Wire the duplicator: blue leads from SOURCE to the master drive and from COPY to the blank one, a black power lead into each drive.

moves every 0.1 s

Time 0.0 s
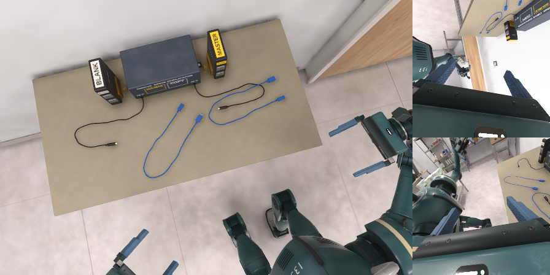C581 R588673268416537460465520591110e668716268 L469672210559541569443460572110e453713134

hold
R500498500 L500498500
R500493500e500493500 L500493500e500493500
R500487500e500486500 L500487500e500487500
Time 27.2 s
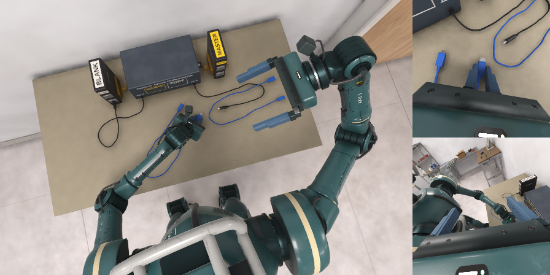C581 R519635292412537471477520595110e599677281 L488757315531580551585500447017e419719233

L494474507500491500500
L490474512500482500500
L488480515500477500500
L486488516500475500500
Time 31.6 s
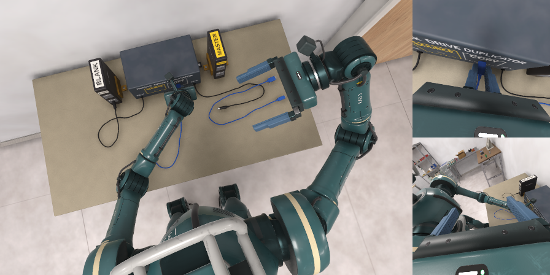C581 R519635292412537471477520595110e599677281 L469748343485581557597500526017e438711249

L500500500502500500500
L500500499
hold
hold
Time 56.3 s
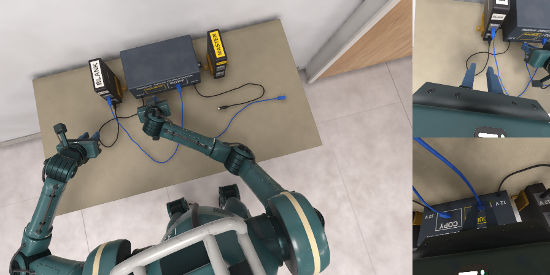C581 R447748331484578561403500475017e524713268 L400717291497583556600500505026e374694194

R504501504
R504501504
R504501504
R504501504
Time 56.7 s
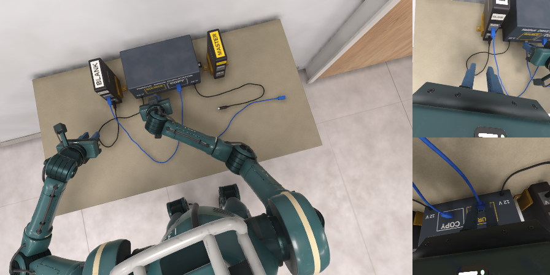C581 R449748332484578561403500475017e525714268 L400716291497583556600500505026e374694194

R504501504
R504501504
R502501505
R499501505
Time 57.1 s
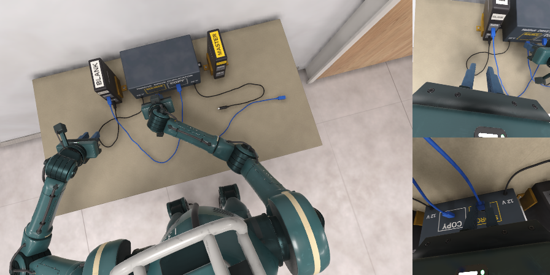C581 R451749334484578561403500475017e526714269 L400716291497583556600500505026e374694194

R498500505
R498500504
R499500505
R499500505
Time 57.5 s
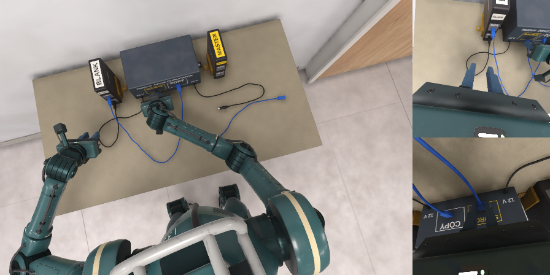C581 R450749336484578561403500475017e525712270 L400716291497583556600500505026e374694194

R499499505
R498500506
R498500508
R498500509
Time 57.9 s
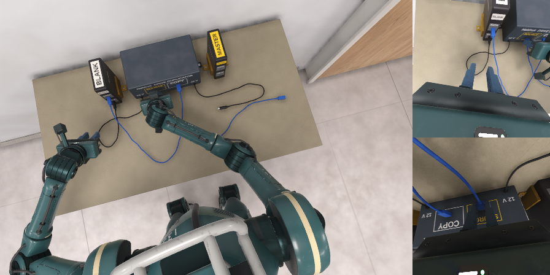C581 R449749337484578560403500475017e524711270 L400716291497583556600500505026e374694194

R499500510
R498500511
R498500510
R498500512
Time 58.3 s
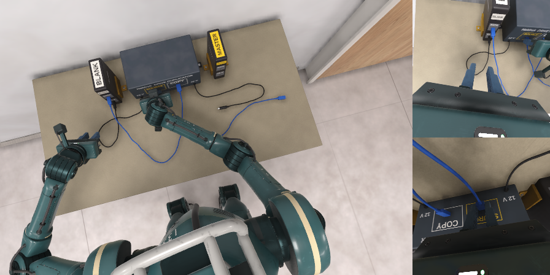C581 R449749339485579560403500475017e523710271 L400716291497583556600500505026e374694194

R500501501500500500500
R500501501501499501500
hold
R500501502501500500500
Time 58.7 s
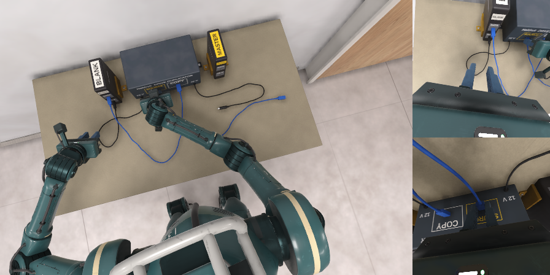C581 R449749339484579560403500475017e523711271 L400716291497583556600500505026e374694195

hold
hold
R500500502501499500500
R501500501
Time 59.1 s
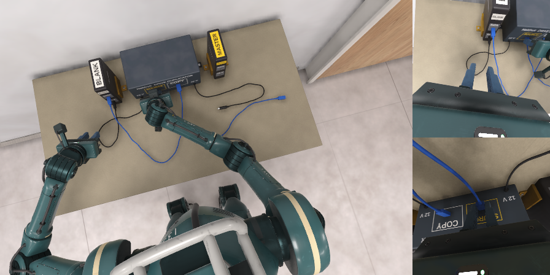C581 R449749339484578560403500475017e523711270 L400716291497583556600500505026e374694194

R501500499
hold
hold
R501500499500500500513
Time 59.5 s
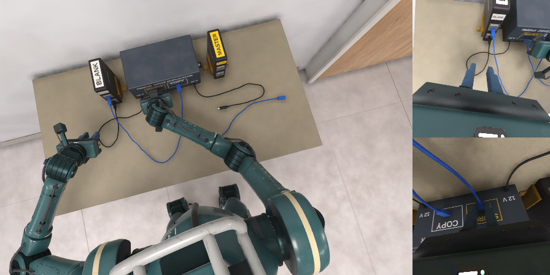C581 R449749339484578561403500474017e524711270 L400717291497583556600500505026e374694194

hold
hold
hold
hold
hold
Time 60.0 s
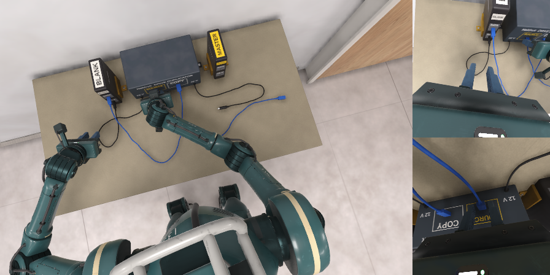C581 R449749338484578561403500474030e524711270 L400716291497583556600500505026e374694194

R502490492
R507480484500498500500
R519476482500491500500
R531479484499482500495
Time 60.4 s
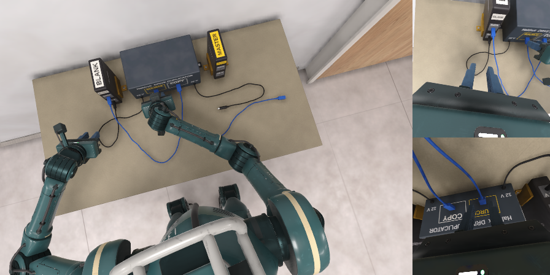C581 R453742333480578560405500469030e530714270 L400717291497583556600500505026e374694194

R539487489499476500500
R541495493499473499500e563503507
R541500497499473499500e562497508
R541501498499473499500
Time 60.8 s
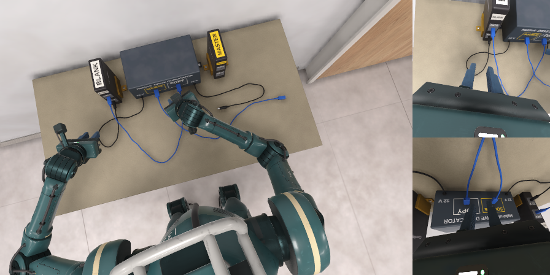C581 R469738329461579548422500437025e555717272 L400716291497583556600500504026e374694194

R541502498499472500500
R541502498499472500500
R543504498499472500500
R544505498500472499500
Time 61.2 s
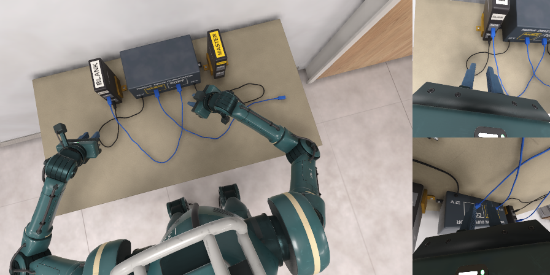C581 R484739328447579531449500414025e578711273 L400716291497583556600500504026e374694194

R544506498500473499500
R544506498499473500500
R544509497499473500500
R543512496500473500500
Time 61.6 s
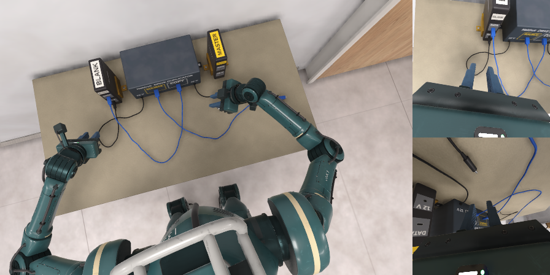C581 R505742327440580506490500400025e591703271 L400716291497583556600500505026e374694194

R537518496500476499500
R528522497500480499500
R514523498500488499500
R503520499
